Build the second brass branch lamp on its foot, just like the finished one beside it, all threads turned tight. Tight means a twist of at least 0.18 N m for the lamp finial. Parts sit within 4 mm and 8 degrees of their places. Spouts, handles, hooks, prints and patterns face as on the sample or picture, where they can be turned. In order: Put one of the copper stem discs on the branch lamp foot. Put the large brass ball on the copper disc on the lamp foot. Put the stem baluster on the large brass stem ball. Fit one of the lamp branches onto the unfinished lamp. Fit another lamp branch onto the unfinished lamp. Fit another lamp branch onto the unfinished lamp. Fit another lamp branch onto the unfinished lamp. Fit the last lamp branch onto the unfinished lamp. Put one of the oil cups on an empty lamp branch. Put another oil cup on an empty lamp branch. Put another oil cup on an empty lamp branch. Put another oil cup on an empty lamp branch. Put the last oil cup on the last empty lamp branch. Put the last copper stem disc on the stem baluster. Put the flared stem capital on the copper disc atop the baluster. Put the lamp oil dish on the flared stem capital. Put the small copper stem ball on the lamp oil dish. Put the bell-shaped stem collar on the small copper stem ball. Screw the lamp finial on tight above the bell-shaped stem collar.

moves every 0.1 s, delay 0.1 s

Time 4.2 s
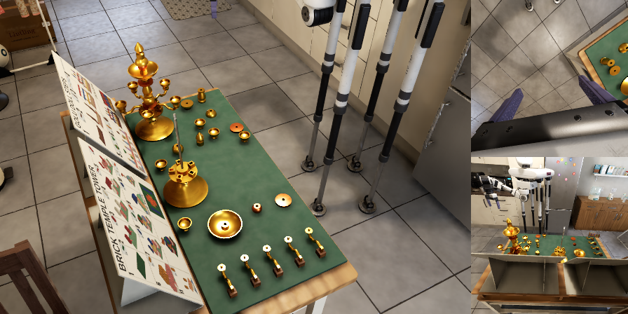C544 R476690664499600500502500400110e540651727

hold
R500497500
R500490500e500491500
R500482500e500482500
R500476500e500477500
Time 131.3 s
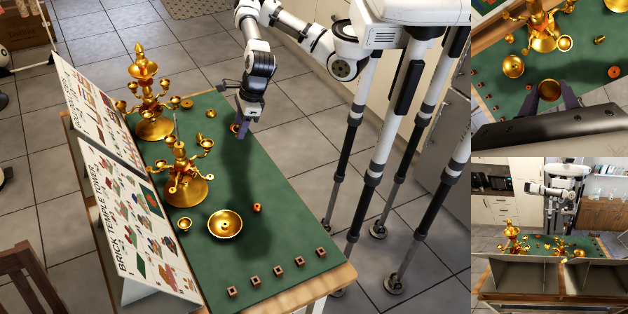C544 R499698482474597495480500598040e509641576

R478500451499494501500
R472500454499494501500
R467500457499495501500
R462500462500495500500
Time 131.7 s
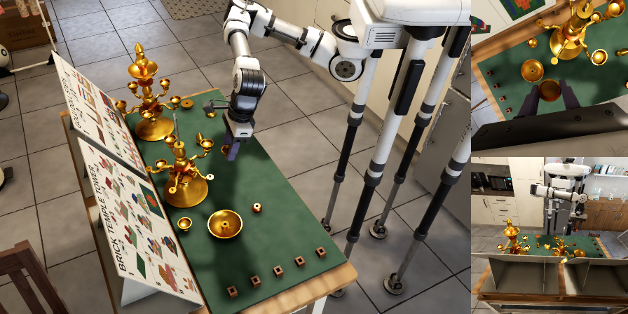C544 R490698461475597493472500596040e502642556

R458500467500494500500
R453500472499494501500
R450499478499495501500
R447499485499495501500
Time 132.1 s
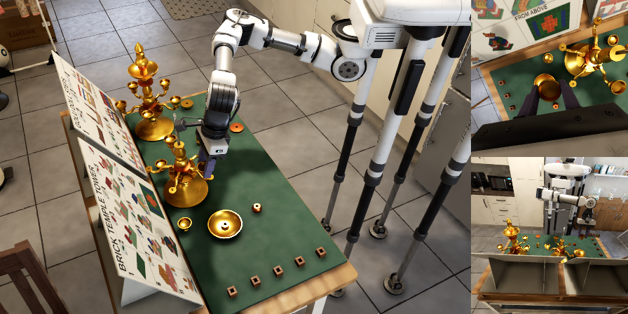C544 R473698446476597491464500593040e499646541

R445500491500495501500
R444500500500494501500
R445500509500494501500
R448500518499495501500
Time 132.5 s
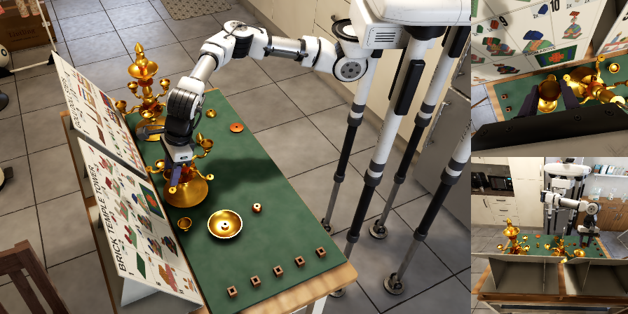C544 R451698441477597489457500590040e498650532

R452502526499495500500
R461509535500494500500
R472516542500494501500
R487522546500494501500
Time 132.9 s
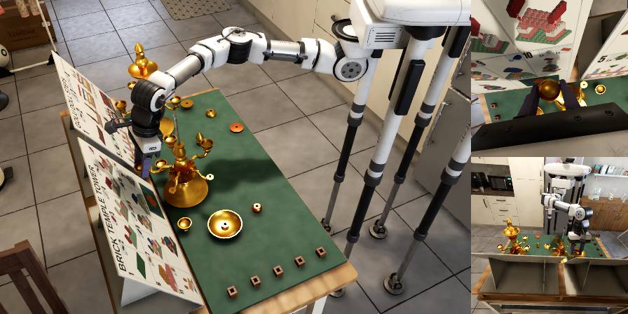C544 R430701452478597487449500586040e497655535

R499526545500495500500
R504527539500496500500
R505525530500496500500
R503521518
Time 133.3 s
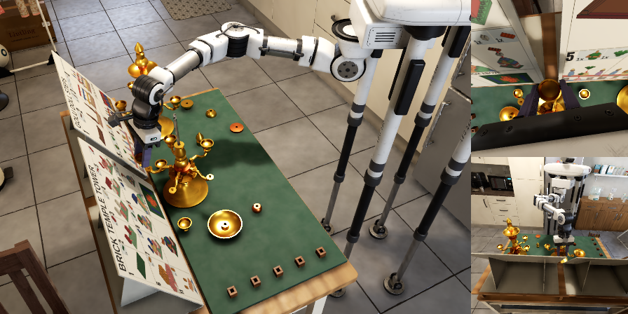C544 R429710469478596485443500582040e497659550

R501518508
R500511502
hold
hold
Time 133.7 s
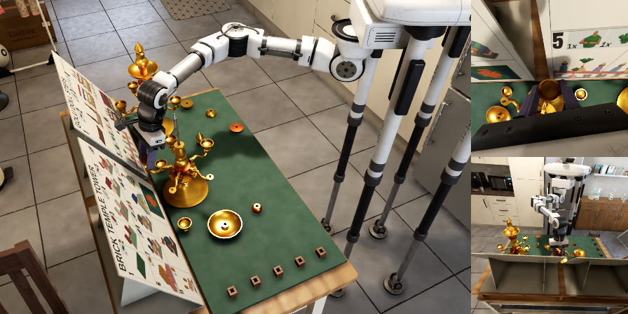C544 R430718473478596485441500581040e497662555

hold
R500502500
R501506501
R501508501
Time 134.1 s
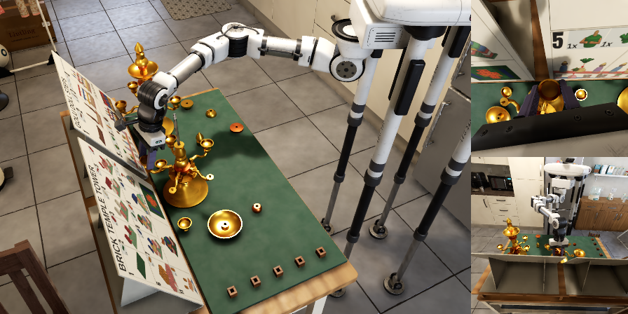C544 R430718474478596485441500581040e497662555

R501508501
R501506500
hold
hold
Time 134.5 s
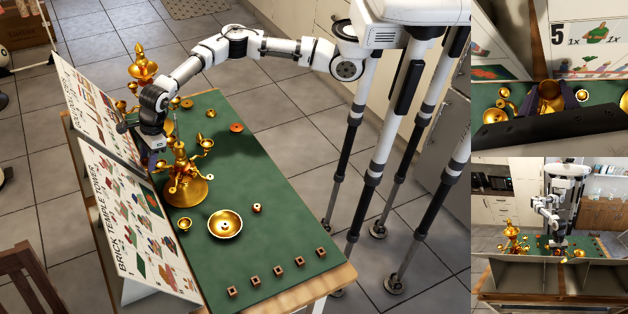C544 R430721474478596485442500581040e497664556

R501501500500500499516
R501500500
hold
hold
hold
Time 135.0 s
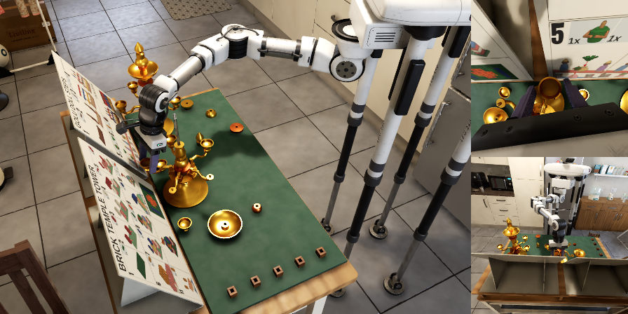C544 R430721474479597485442500581056e497664556

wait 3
R500490500
R500478500500499501504
R502465501499497502500
R504455502499495502500
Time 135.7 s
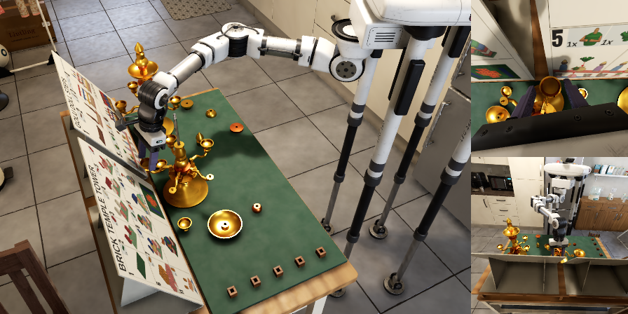C544 R430715474478596484441500580056e498660556

R505448504498493503500e506481511
R507446505497491503500
R508447506496490504500
R508447506496490504500
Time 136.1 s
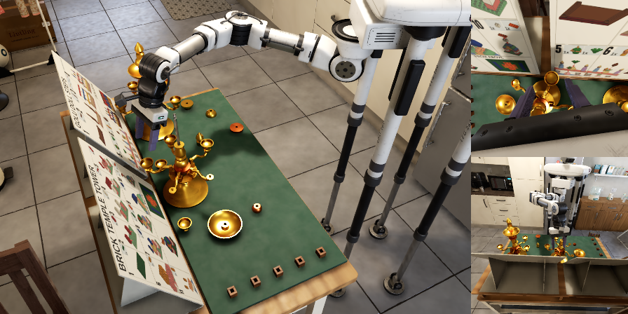C544 R432696475476595479433499575060e500653560

R508454508496491504500
R509467511495492504500
R511498518494496505500
R512527525493500505500
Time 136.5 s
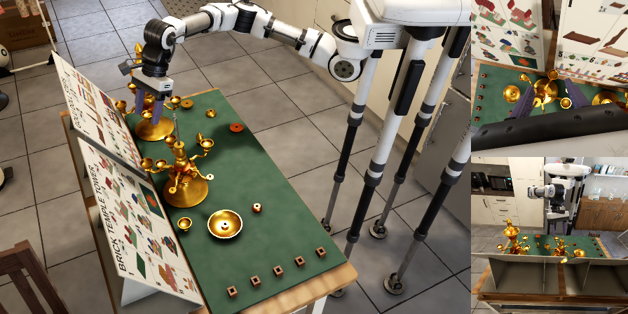C544 R437676480473591468423499564060e505649572

R513542529493502506500
R513544529493503506500
R514543528493503506500
R514542528493503505500e527536540
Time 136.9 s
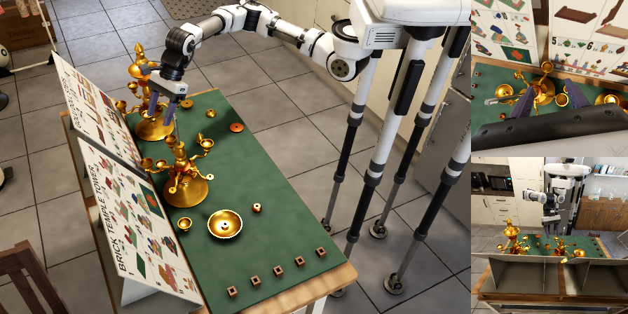C544 R441691490465585462425499566060e511658588

R513542529494502505500e529539537
R513543529494502506500
R513543529494503506500
R511543526493503506500
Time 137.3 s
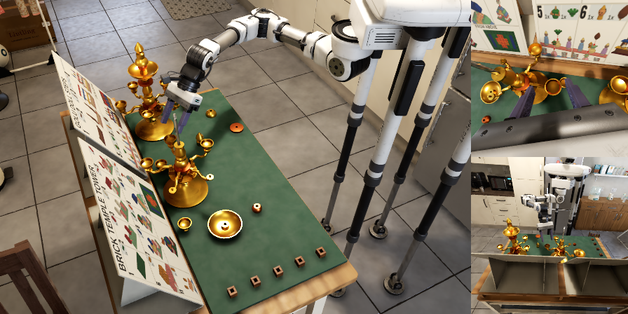C544 R447709503456578455428499569060e524674604

R498544516493503507500
R484545504493503508500
R476543495493504508500
R474538492494504507500
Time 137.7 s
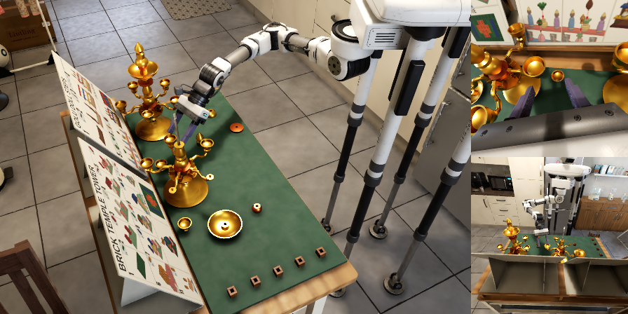C544 R445730510445566449431499573060e536697608

R479528492495503505500
R485519494497502504500
R492510498
hold
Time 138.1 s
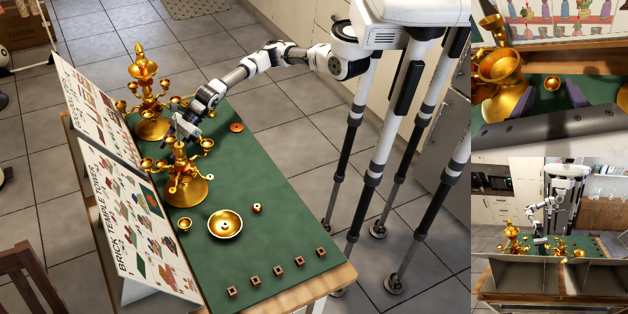C544 R437741507439559447434499575060e535707604

hold
hold
R496506497
R493512493
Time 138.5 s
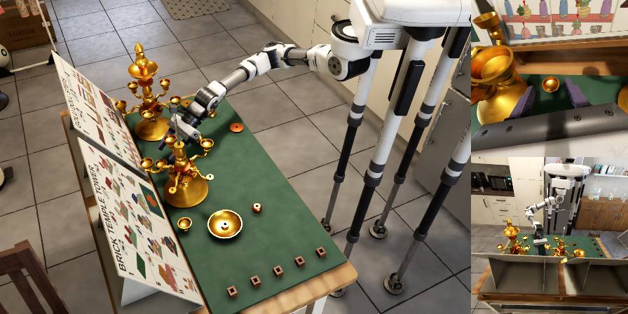C544 R436742507439559447434499575060e535707604

R490517491
R489518491499500500500
R491515492
R493511494500500500460
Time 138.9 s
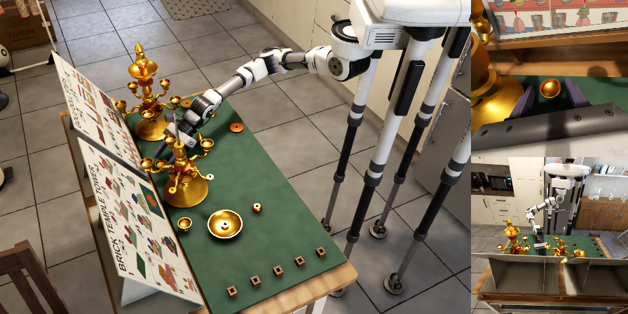C544 R432749503439559447434500575060e531711599

R496506497500500500460
R499502499500500500460
hold
R500500500500500500460
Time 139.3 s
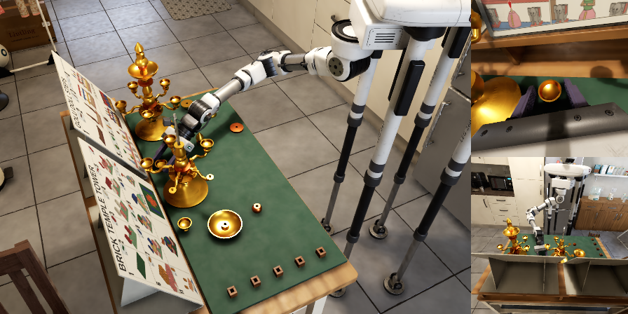C544 R431751502439559447434500575049e531711597

R500500500500500500460
hold
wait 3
R503493503
R507485506
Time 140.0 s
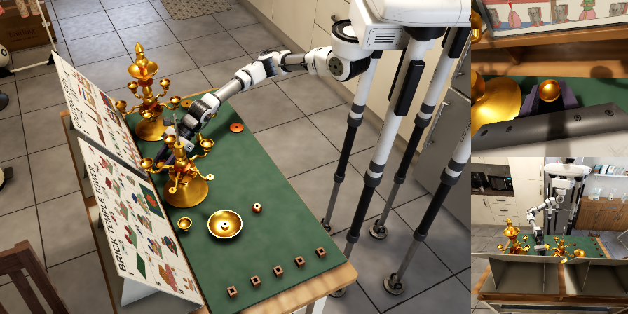C544 R431751502439559447434500575038e531711597

R515475511500501500500
R524469513e517488520
R533465512500503500500e521490520
R538463507500504500500
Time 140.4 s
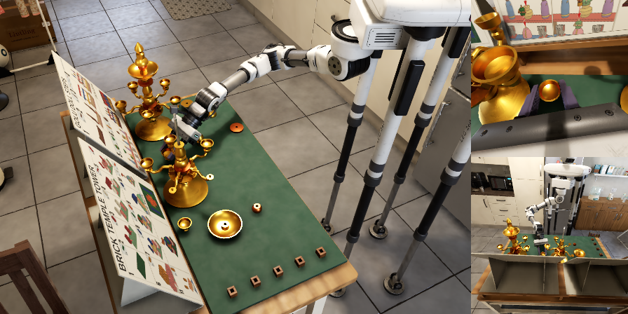C544 R439739507438559448435499576038e535708603

R540463503500505500500
R540463503500505499500
R540463502500505499500
R538462498501505500500
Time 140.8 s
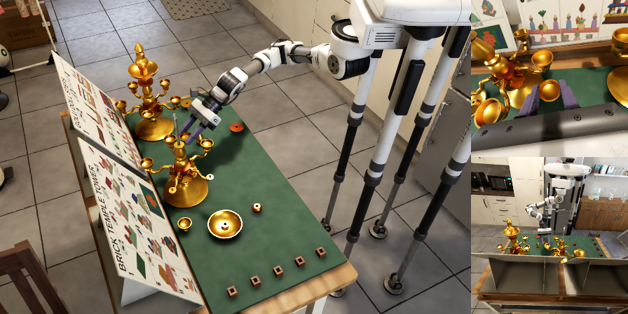C544 R456724509434559453441500581038e544706610

R525465483500508500500e480490493
R511468467500511499500
R501470457500513500500
R496472454500513500500
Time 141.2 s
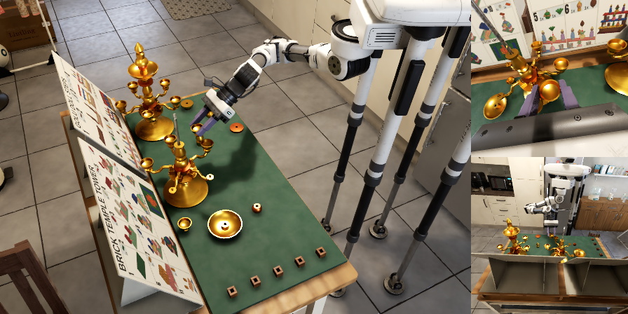C544 R465708497428559464455500589038e529701602

R495473454500513500500
R495473454500513500500
R495473454500513501500e454470439
R495477454500512501500e462455441
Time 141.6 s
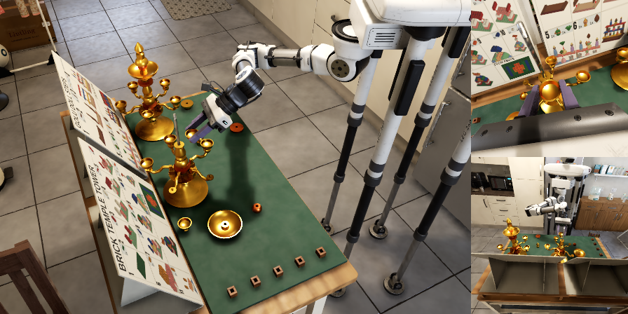C544 R463696478423559478473500596038e506691577

R489494457500513501500e471449448
R482515462500514500500e479452451
R477530468500514500500e486462454
R475536473500514500500e491473454
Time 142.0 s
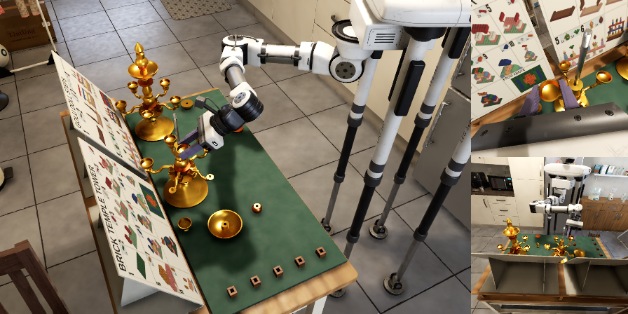C544 R457698462419559492490500600038e498675560

R479535478500511500500e495489460
R484534483500508500500e497507468
R489528490499505500500e498513480
R495520496e499505490
